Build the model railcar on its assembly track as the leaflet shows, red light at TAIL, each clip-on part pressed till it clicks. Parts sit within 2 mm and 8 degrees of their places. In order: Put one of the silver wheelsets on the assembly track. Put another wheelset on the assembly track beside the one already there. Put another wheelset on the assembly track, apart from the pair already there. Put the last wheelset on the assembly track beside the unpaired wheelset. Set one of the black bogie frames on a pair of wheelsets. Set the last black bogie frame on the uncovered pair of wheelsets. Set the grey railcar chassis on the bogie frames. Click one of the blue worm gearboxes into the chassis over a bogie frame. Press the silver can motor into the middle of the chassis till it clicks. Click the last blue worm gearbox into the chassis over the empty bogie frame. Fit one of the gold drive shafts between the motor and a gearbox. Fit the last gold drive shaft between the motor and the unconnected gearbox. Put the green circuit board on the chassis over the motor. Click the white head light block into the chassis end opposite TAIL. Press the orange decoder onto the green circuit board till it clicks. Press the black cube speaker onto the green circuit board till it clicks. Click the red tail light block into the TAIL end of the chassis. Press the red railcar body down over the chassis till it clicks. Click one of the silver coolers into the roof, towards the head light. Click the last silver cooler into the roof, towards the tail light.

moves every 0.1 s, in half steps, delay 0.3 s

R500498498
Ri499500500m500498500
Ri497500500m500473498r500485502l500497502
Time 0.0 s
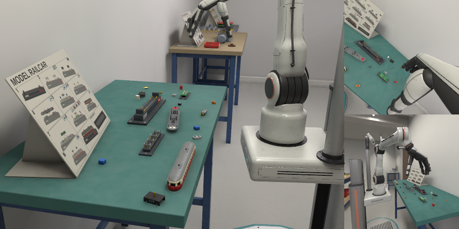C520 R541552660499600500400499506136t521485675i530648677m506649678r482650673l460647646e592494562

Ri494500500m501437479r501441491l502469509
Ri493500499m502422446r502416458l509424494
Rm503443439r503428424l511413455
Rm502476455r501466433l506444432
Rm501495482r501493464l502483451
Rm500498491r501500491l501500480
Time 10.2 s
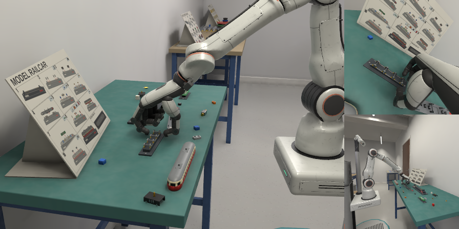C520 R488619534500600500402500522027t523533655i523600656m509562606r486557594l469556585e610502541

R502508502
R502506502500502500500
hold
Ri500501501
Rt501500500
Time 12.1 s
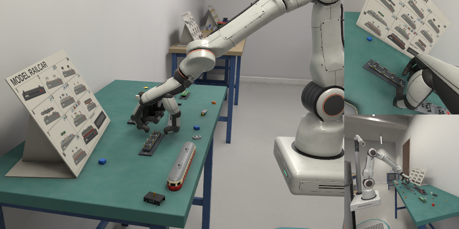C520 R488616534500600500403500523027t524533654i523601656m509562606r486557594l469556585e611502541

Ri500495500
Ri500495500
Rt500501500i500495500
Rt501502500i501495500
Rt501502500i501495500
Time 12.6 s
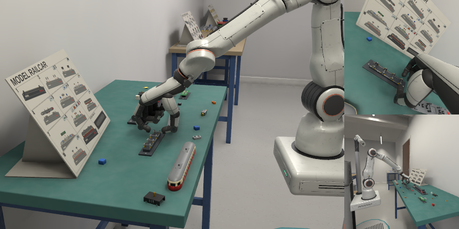C520 R488616534500600500403500523018t524540654i524595657m509562605r486557594l470556585e611502541

Rt501503500i501495500
Rt500503500i500495500
Rt500503500i500495500
Rt500498500i500498500
Rt500500499i500498498m500500499r500500498l501500498
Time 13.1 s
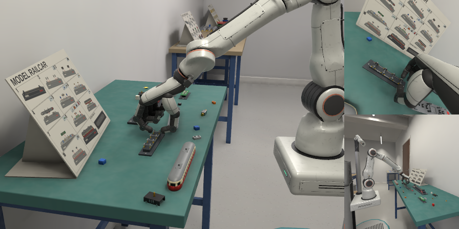C520 R488616534500600500403500523011t525542655i525588657m509562605r486557594l469556585e611502541

Rt500501499m500500496r500500496l501500496
Rt500503499i501496498m500500495r500500496
Rm500500495r500500496l500500496
Rt500502500m500500496r500501496l500501497
Ri500498500m500500497
Rr500501498
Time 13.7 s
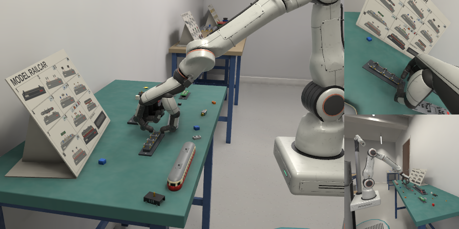C520 R488616534500600500403500523009t525544654i526585656m509562601r486557590l470556581e611502541

Rm500500499l501500499
R502496502
R502492502
R502484502
R500476502
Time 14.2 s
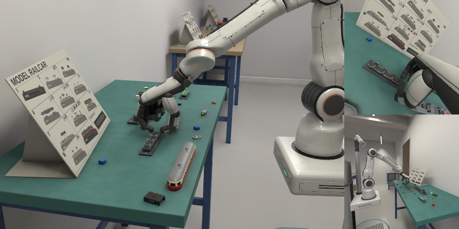C520 R488616534500600500403500523008t524544654i526585656m509562597r486558587l470557579e611502541

R497466512
R493462525
R484460552
R474466575
R470476590500502500500
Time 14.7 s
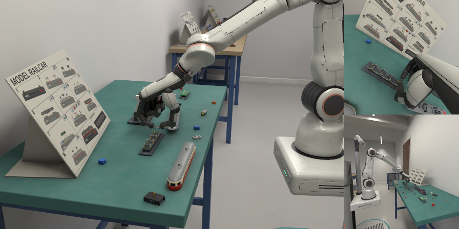C520 R487611535500600500403500523008t525544654i525585656m509562597r486558587l470557578e613502541

R469484596
R467492598
R469498598
R472506590
R475512579502502502500
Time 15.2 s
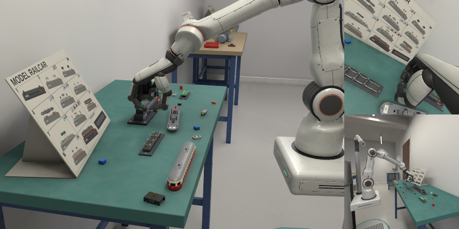C520 R480604557500600500403500523008t525544654i525585656m509562597r486558587l470557578e608503545

R480520559
R490522535
R498512514
hold
R502498500
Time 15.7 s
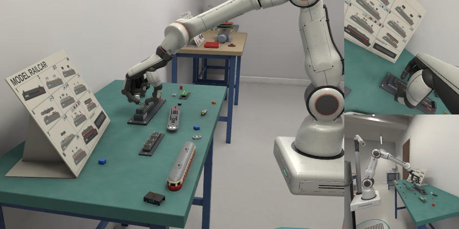C520 R473606576501600499403501523008t525544654i525585656m509562597r486558587l470557578e599505549

hold
hold
hold
hold
R502498498
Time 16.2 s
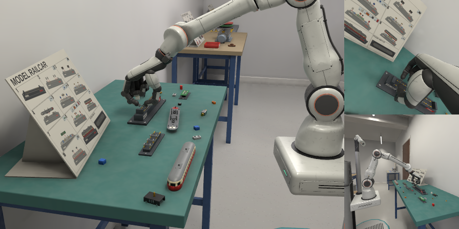C520 R472608578500600500403500524008t525544654i525585656m509562597r486558587l470557578e598505550

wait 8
R502504500
R502510500
R502514500
R502512500
R502508500
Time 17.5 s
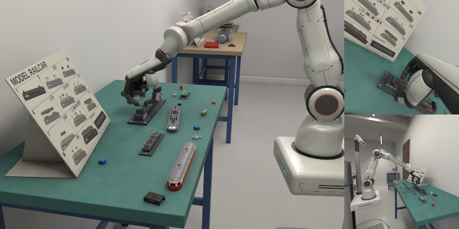C520 R472609578500600500403500524008t525544654i525585656m509562597r486558587l470557578e598506550

R502504500
R504502500
R506500499
R504498500
R500498500
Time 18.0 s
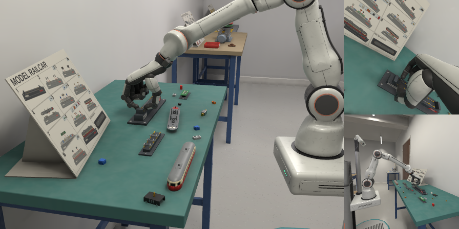C520 R472612578500600500403500524008t525544654i525585656m509562597r486558587l470557578e597506550

hold
hold
hold
Rt501501500i500499500
Rt499500500i500499500
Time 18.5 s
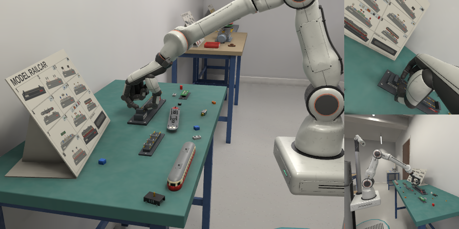C520 R472612578500600500403500524008t524544654i525585656m509562597r486558587l470557578e597506550

Rt500499500i500501500
Rt500498500i500502500
Rt500497500i499503500
Rt500496500i499505500m500500501r500500501l500500501
Ri499506500m500500503r500500503l500499502
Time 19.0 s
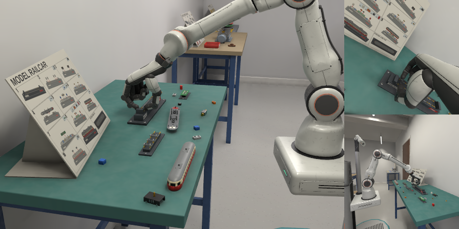C520 R472612578500600500403500524009t524543654i525585657m509562597r486558587l470557578e597506550

Rt500499500m500499505r500498504
Rm500499505r500499504l500500502
Rm500500503l500500502
R502492500m500501503r500500503l500500502
R502480500m500501503l500500502
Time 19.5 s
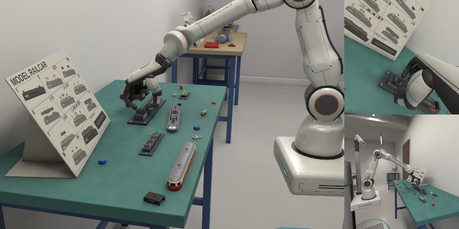C520 R472612578500600500403500524016t524539654i524592657m509561601r486557590l470556580e597506550

R505470489r500500502l501500502
R509468471l501500502
R516472446
R523476419
R527482402
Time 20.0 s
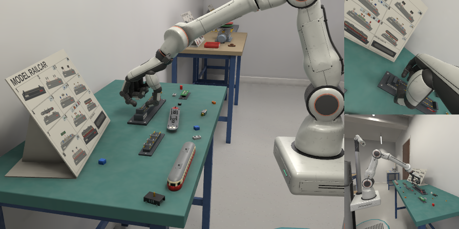C520 R473607575500600500403500524016t524540654i524593657m509562605r486557594l470556583e600505549

R528488396
R528494392498498498500
R528498392
R528500396
R527504402
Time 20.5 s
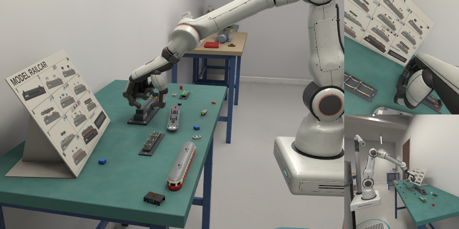C520 R479603550499600501403499524016t524540654i524593657m509562605r486557594l470556584e610502543

R521508419
R518512444498498498500
R510510467
R505504487
hold
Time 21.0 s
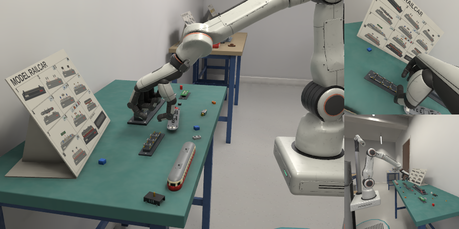C520 R485604528500600501403499524016t524540654i524593657m509562605r486557594l470556584e613502541

hold
hold
hold
hold
R500498502
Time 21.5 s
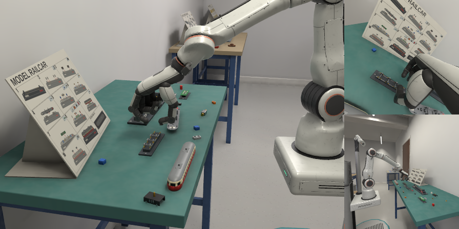C520 R486605525500600500403500523016t524540654i524593657m509562605r486557594l470556584e613502540

hold
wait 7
R502506502500498500500
R502516502
R502528502
R502534502
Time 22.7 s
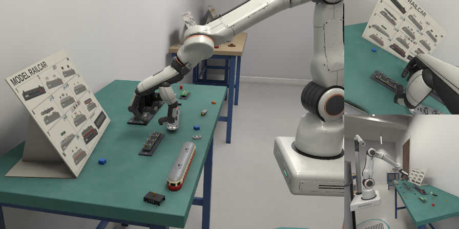C520 R486605525500600500403500523016t524540654i524593657m509562605r486557594l470556584e613502540

R502532502
R502524502
R502518502
R502512502
R502508500
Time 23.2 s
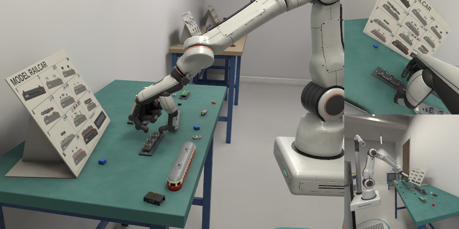C520 R486614525500600500402500522016t524540654i524593657m509562605r486557594l470556584e610502540

R502504500
R500502502
R500500502
hold
hold
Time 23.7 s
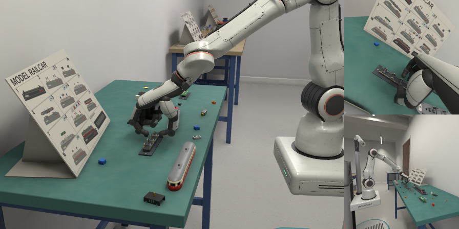C520 R486616525500600500402500522016t524540654i524593657m509562605r486557594l470556584e609502539

Rt500505500i500495500
hold
Ri501494500
Rt500502500i501494499
Rt500497500i500498499
Rt500499499i500498498m500500499r500501499l500500499
Rt500500499i500499499m500500496r500501496l500500497
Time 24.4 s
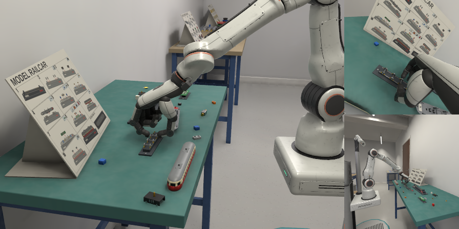C520 R486616525500600500402500522010t524544654i525589657m509562605r486557594l470556584e609502539

Rt500502499i500497499m500499495r500500496l500500496
Rm500500495r499500496
Rm500500496r499501496l501501497
Rm500501497
R502496502i500498500
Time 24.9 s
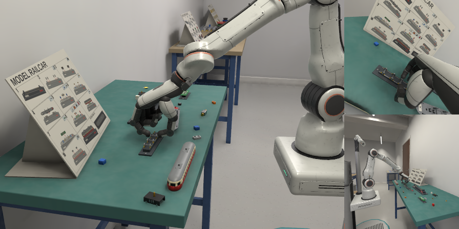C520 R486616525500600500402500522009t524544654i525586656m509561601r486557590l470556581e608502539

R502492502m500500499r500501499l500500499
R502486500t500502500m500500499
R502482500i500498499
R501474508r500500499
R497464523i500497499
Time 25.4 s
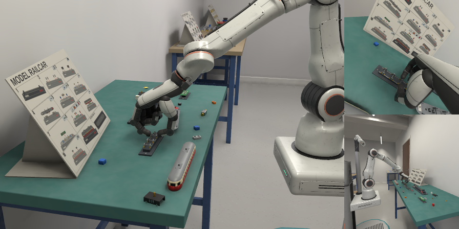C520 R486616525500600500402500522009t524544654i525585656m509562598r486558587l470557578e609502540

R491460545
R486464574
R484472592500502500500
R481480601
R480486605
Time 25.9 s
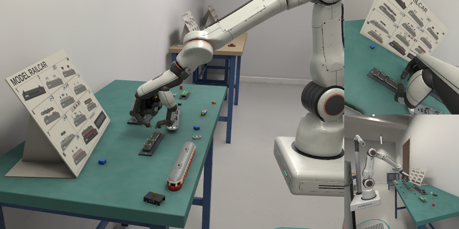C520 R484607532500600500402500522008t524544654i525585656m509562597r486558586l469557578e612502541

R480492607
R481496603502502502500
R481500603
R483506601502502500500
R485510594
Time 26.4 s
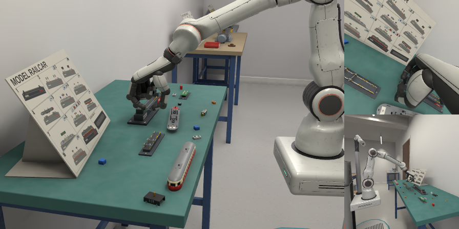C520 R479603559500600499403501522008t524544654i525585656m509562597r486558586l469557578e607503545

R488516574502502502500
R493520549
R497516527
R499506510
hold
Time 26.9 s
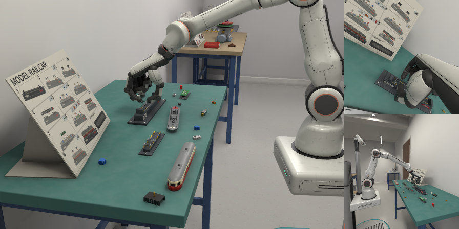C520 R474606582501600499403501523008t524544654i525585656m509562597r486558586l469557578e600505550

hold
hold
hold
hold
R502498498
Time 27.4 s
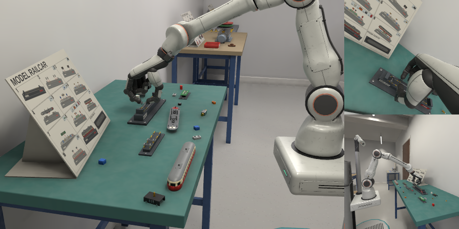C520 R474608585500600500403500524008t524544654i525585656m509562597r486558586l469557578e598506552

hold
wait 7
R502504500
R502512500500498500500
R502514498
R502512500
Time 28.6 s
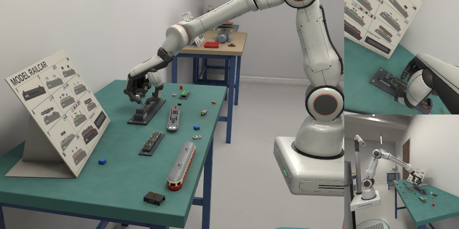C520 R474608585500600500403500524008t524544654i525585656m509562597r486558586l469557578e598506552

R502508500
R502504500
R504500500
hold
hold
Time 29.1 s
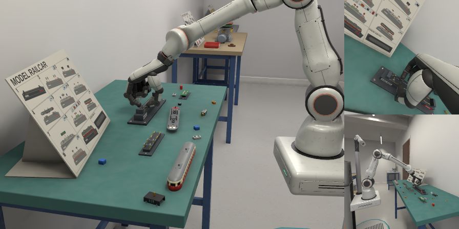C520 R473612585500600500403500523008t524544654i525585656m509562597r486558586l469557578e597506552

R500500500
hold
hold
hold
Ri500499500
Rt501500500i500499500
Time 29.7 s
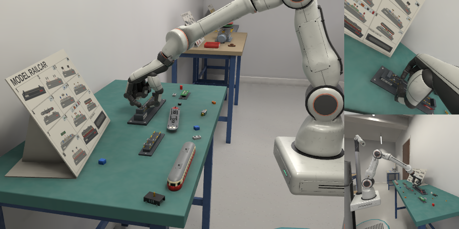C520 R473612585500600500403500523008t524544654i525585656m509562597r486558586l469557578e597506552

Rt500499500i500501500
Rt500498500i500502500
Rt500497500i500503500
Rt500496500i499505500r500500501
Ri499506500m500500503r500500503l500500502
Rt500499500m500500506
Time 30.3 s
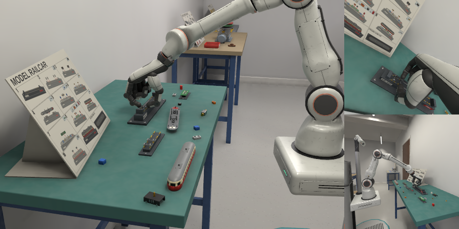C520 R473612585500600500403500523009t524543654i525586656m509562597r486558586l469557578e597506552

Rm500500507r500500503l500500502
Rm500500505r500500503l501500502
R503488494r500500503l501500502
R504470481m500500502r500500503l501500502
R508460461r500499502l500500502
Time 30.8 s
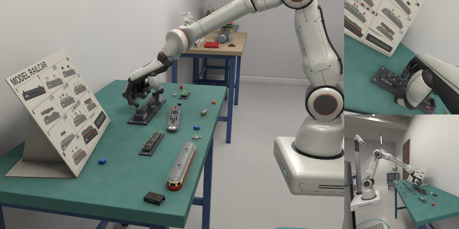C520 R473612585500600500403500523016t524540654i524593657m509562603r486558589l469557580e597506552

R513460434r500499502
R514468414l500499502
R515474404
R517482401l501499501
R517488399
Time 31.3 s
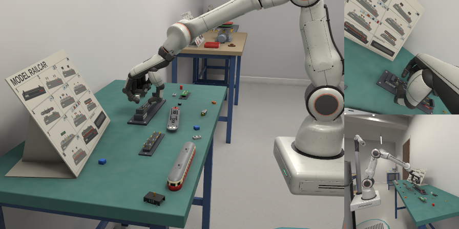C520 R475604574500600500403500523016t524540654i524593657m509562605r486557593l469557583e604503547

R517492399
R515494400
R515498400498498500500
R517504401
R515506406
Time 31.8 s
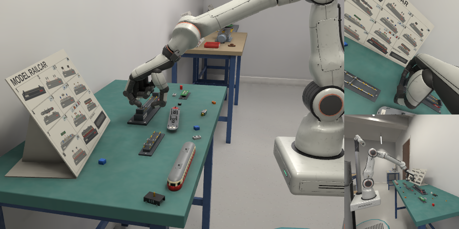C520 R479601547500600501403499524016t524540654i524593657m509562605r486557594l470555584e611502542

R514510412
R512516426
R509520453
R505516477
R503508492
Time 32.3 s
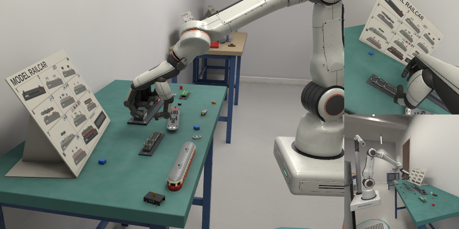C520 R483602521499600501403499523016t524540654i524593657m509562605r486557594l470555584e611502539

hold
R502498502
hold
hold
hold
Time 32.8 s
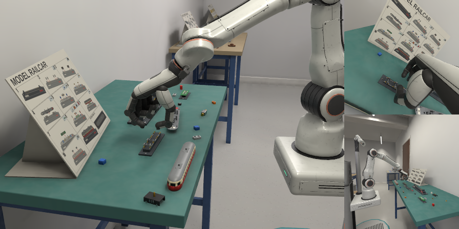C520 R484605516500600501403499523016t524540654i524593657m509562605r486557594l470555584e610502538

R500498504
hold
hold
R502498502
hold
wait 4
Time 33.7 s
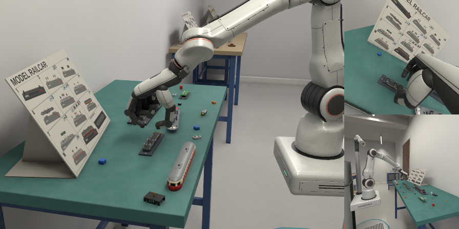C520 R484605516500600500403500523016t524540654i524593657m509562605r486557594l470555584e610502539

hold
R502506502
R500516502
R500526502
R502532500498500500500
R504532500
R502526502
R500518502500500500500
R502512502
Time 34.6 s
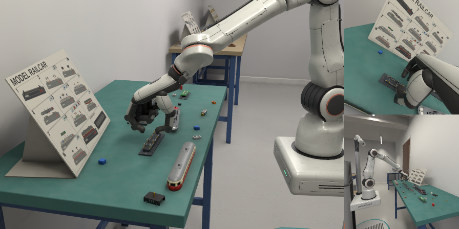C520 R484610516500600500403500523016t524540654i524593657m509562605r486557594l470555584e608503538

R502508502
R502504500
hold
R502500502
hold
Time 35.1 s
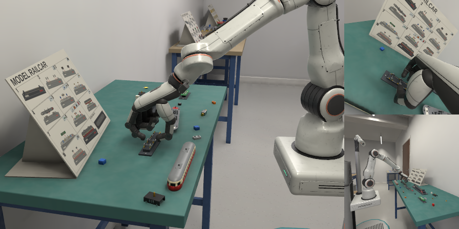C520 R484616516500600500403500523016t524540654i524593657m509562605r486557594l470555584e606503537

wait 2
Rt500505500i500495500
hold
Ri500495500
Rt500502500i501495500
Rt500497500i501495500
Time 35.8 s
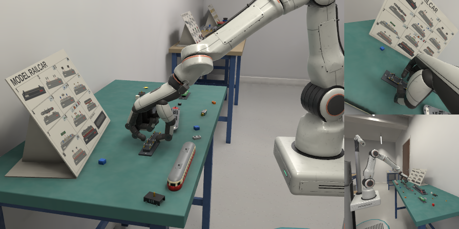C520 R484616516500600500403500523013t524542654i524591657m509562605r486557594l470555584e606503537

Rt500499500i500498499m500500499r500500499
Rm500500496r500501496l500501497
Rm500499495r500500496l501500496
Rt501503499i501497499m500500495r500500496l501500496
Rm500500496r500501496l500501497
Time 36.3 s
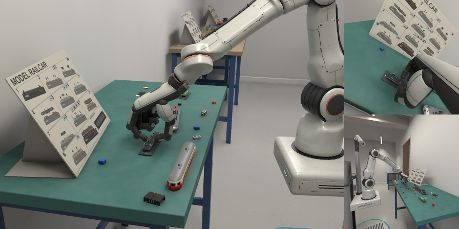C520 R484616517500600500403500523010t524543654i525586657m509562605r486557593l470555584e606503537

Rm500501497
Rt500502500
Rm500500499l501500499
hold
Rr499500499
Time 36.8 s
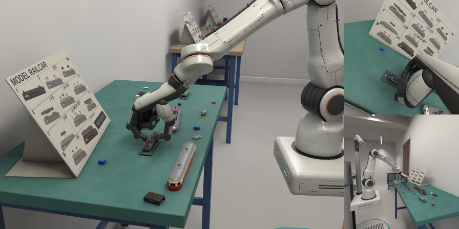C520 R484616517500600500403500523008t525544654i526586656m509562598r486558587l469557579e606503537

R502498500
R502494500
R502488502
R502480502
R501474510
R499466524
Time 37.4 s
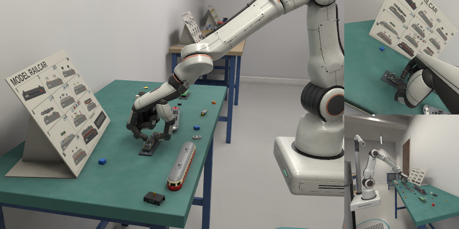C520 R484615516500600500403500523008t524544655i526586656m509562597r486558586l470557578e606503538

R498464551
R499468577
R497476597
R498482603
R498486607502502500500
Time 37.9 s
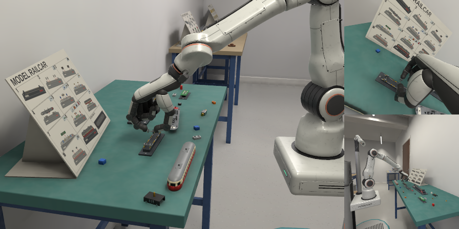C520 R484608524500600500403500523008t524544655i526586656m509562597r486558586l470557578e611502540

R498488609
R498490605
R498494605
R498494607
R498496609
